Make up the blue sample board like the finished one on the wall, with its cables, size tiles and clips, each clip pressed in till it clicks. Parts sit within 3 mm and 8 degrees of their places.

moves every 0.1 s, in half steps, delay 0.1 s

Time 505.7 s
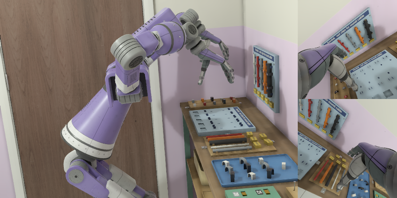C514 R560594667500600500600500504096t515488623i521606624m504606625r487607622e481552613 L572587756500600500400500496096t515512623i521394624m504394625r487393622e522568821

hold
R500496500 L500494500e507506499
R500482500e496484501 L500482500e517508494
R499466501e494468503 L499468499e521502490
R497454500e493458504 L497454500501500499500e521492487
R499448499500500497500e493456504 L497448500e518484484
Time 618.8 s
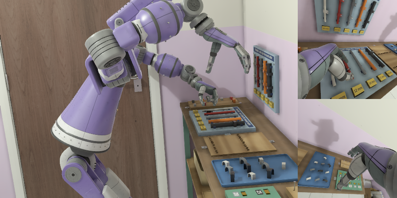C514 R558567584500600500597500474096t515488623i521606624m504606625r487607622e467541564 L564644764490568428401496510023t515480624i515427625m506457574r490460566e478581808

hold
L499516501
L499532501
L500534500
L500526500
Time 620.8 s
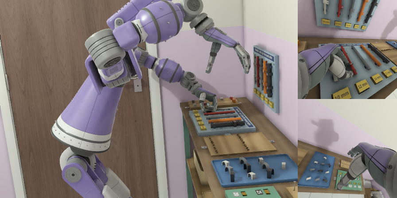C514 R558567584500600500597500474096t515488623i521606624m504606625r487607622e467541564 L564652764490569428401496510016t515475624i515431626m506457574r490460566e480585808

L499488499t500492498i501508498
L501470499t501491498m500500497r500500497
L501444499501500499500m500500497r500500497
L500430497503502497500i501508499m500500497
L501450484511508489500t500492499m500500497r500500497
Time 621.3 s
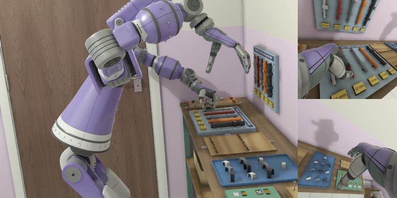C514 R558567584500600500597500474096t515488623i521606624m504606625r487607622e467541564 L564643764490569428401497510014t515474624i515432625m506457569r490460561e477580809

L503478472518514482500
L503492466520518477500m500500497r500499497
L500496466521518476500
L500498466521516476500m500500497r500499498
L500498466523516475500
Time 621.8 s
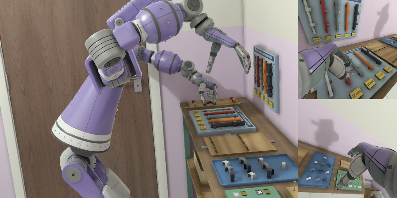C514 R558567584500600500597500474096t515488623i521606624m504606625r487607622e467541564 L564639756497583445405514526014t515474624i515432626m506457565r490459558e476579809

L501498465523518475500t501492498m500499498r500499499
L500498466521516476500
L500500466521516476500
L500500466521516476500m500499499r500499499
L499498465521518476500e510496499
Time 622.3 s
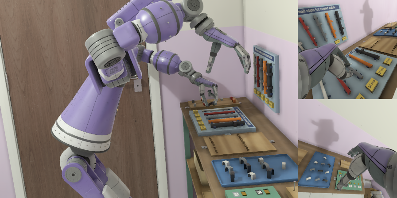C514 R558567584500600500597500474096t515488623i521606624m504606625r487607622e467541564 L565639748509592462414527544015t515474624i515432626m506456563r490458557e477579809

L500498466521516476500e514494497
L500500466521516476500
L500500466521518476500
L500500466521518476500
L499502467521516476500
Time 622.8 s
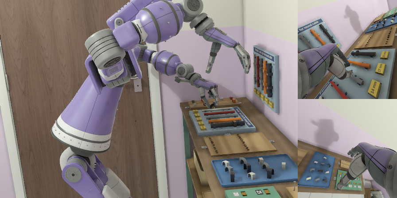C514 R558567584500600500597500474096t515488623i521606624m504606625r487607622e467541564 L566638739526594478430534563015t515474624i515432626m506455562r490457556e481579808

L499502467523516475500
L500500466523516475500
L500500466523516475500
L500502469521516476500
L499502467521518476500
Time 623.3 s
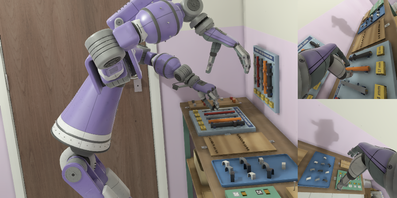C514 R558567584500600500597500474096t515488623i521606624m504606625r487607622e467541564 L566639729547588493451533581015t515474624i515432626m506455562r490457556e485584806

L500502469521516476500
L501502467523516475500
L500502469523516475500
L499502467523518475500
L499504467521518476500
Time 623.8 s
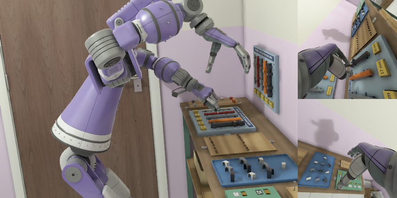C514 R558567584500600500597500474096t515488623i521606624m504606625r487607622e467541564 L567639722564577501469525592015t515474624i515432626m506455562r490457556e489590804

L499504467521516476500
L500502469521516476500
L500502469523516475500
L500506469523516477500
L500522472520516480500
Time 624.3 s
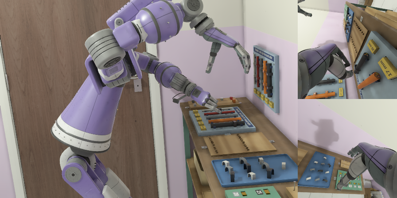C514 R558567584500600500597500474096t515488623i521606624m504606625r487607622e467541564 L567639713580559504489509599015t515474624i515432626m506455562r490457556e495595800

L500536477516512482500
L499544487508506489500e506528486
L499544496
L500528500
hold
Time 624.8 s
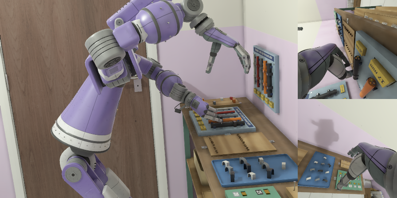C514 R558567584500600500597500474096t515488623i521606624m504606625r487607622e467541564 L567648709587550503496500600015t515474624i515432626m506455562r490457556e496602796

hold
hold
L501504501
L504510501
L503512500
L501510499
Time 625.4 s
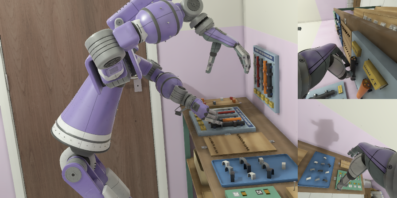C514 R558567584500600500597500474096t515488623i521606624m504606625r487607622e467541564 L568650709586550503497500600015t515474624i515432626m506455562r490457556e496603796

L500510500
L500510500
L500508500
hold
hold
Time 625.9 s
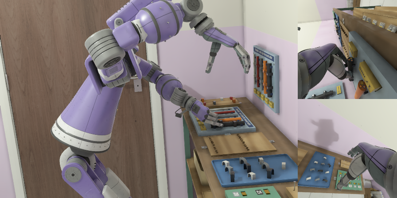C514 R558567584500600500597500474096t515488623i521606624m504606625r487607622e467541564 L568652709587550503497501600015t514474624i515432626m506455562r490457556e495604796

L500496500
L500488500501500501500
L501488501501500507500
L499496501500500511500
L499502501
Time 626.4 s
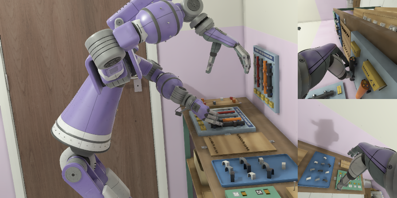C514 R558567584500600500597500474096t515488623i521606624m504606625r487607622e467541564 L568650709585553503497500600015t515474624i515432626m506455562r490457556e497601796

L499506501
L499510501t502492499i501508498
L500510500
hold
hold
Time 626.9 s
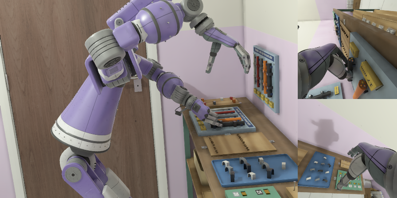C514 R558567584500600500597500474096t515488623i521606624m504606625r487607622e467541564 L567652709584555503497500600015t516474624i515432626m506455562r490457556e497602796

hold
Lt500496499i500504499
Lt499500500i500500501
Lt500501500i500499500
Lt500502500i500499500
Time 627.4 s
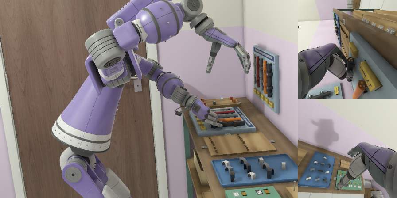C514 R558567584500600500597500474096t515488623i521606624m504606625r487607622e467541564 L568652709584554503497500600017t516475625i515431626m506455562r490457556e497602796

Lt500502500i500498499
Lt500503500i500497500
Lt500505500i500495500m500501504r500502504
Lm500502507r500501505
Lm500501508r500501506
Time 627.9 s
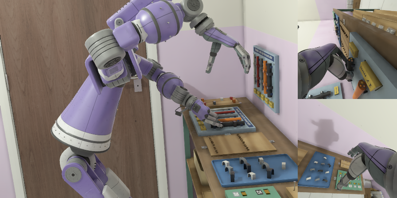C514 R558567584500600500597500474096t515488623i521606624m504606625r487607622e467541564 L568652709584554503497500600023t516479625i515427626m506456564r490458558e497602796

Lm500501507r500501506
Lm500500505
Lr500501503
L500490500r500500502
L500470500m500500501r500500501
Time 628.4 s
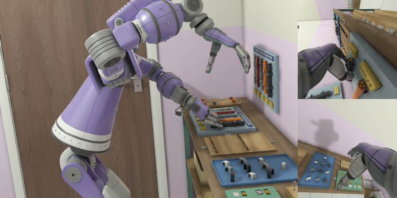C514 R558567584500600500597500474096t515488623i521606624m504606625r487607622e467541564 L567652709584555503497500600025t516481625i515425626m506457573r490460565e497601796

L503452508499498501500
L507442521494492506500
L514450537490484510500
L521476552487476513500
L525494562486472514500
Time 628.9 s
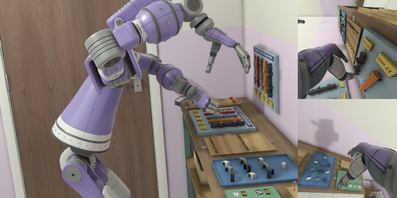C514 R558567584500600500597500474096t515488623i521606624m504606625r487607622e467541564 L570640717579560508485506599025t516481625i515425626m506457574r490459566e495593800

L527502566484470516500
L525502565484472516500
L527500566484470516500
L527500566483470514500
L527500564484472513500
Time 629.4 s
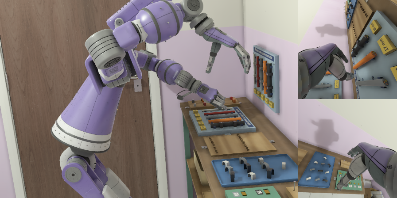C514 R558567584500600500597500474096t515488623i521606624m504606625r487607622e467541564 L576640734567572518459516590025t516481625i515425626m506457574r490459566e489589804

L527500566484472516500e493478507
L525498565484472516500
L527500566484470516500
L527502566484470516500
L527500566486472514500
